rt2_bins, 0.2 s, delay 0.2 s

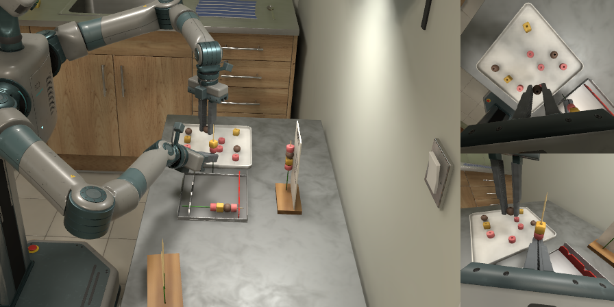R 638 -29 61, 54 72 -43, 80 -60 0, 2. L 613 85 100, -1 0 -100, 80 -60 0, 23. Base. Camera 695 -1573 1005, 0 86 -51, 100 2 3

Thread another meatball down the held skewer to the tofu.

0 128 128 128 128 128 128 255 136 105 153 128 128 128 213 128 128 128
